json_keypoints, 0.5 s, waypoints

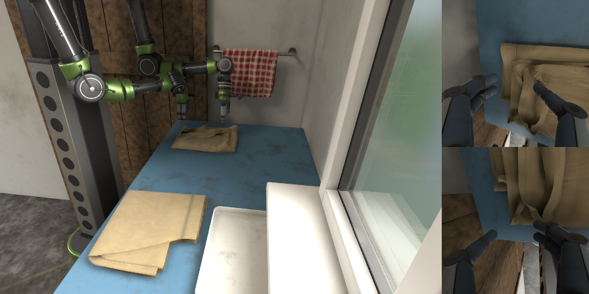R 269 264 103, -5 26 -96, 19 -94 -27, 60, tips 0 -39 146, 12 38 146, -12 38 147. L 461 304 107, -6 29 -96, 18 -94 -29, 59, tips 0 39 145, 12 -37 146, -12 -38 146. Base. Camera 831 -845 597, -28 83 -48, 94 33 2
{"right": {"points": [275.2, 232.2, 218.7, 261.6, 301.4, 113.8, 276.5, 226.2, 92.4], "thumb": [0.0, -39.1, 145.6], "index": [11.5, 37.7, 146.3], "middle": [-11.5, 37.6, 146.6]}, "left": {"points": [467.8, 269.5, 221.2, 468.5, 267.0, 94.9, 453.9, 341.4, 118.2], "thumb": [0.0, 38.8, 145.4], "index": [11.5, -37.5, 146.4], "middle": [-11.5, -37.6, 146.3]}, "base": [0.0, 0.0, 0.000]}

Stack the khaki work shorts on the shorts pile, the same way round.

{"right": {"points": [323.8, 102.5, 215.6, 311.7, 162.7, 105.0, 326.8, 85.4, 90.3], "thumb": [0.0, -39.4, 145.6], "index": [11.5, 38.1, 146.4], "middle": [-11.5, 38.0, 146.6]}, "left": {"points": [501.5, 132.8, 217.7, 505.4, 114.9, 92.4, 490.1, 192.5, 106.7], "thumb": [0.0, 39.6, 145.4], "index": [11.5, -37.9, 146.4], "middle": [-11.5, -38.1, 146.4]}}
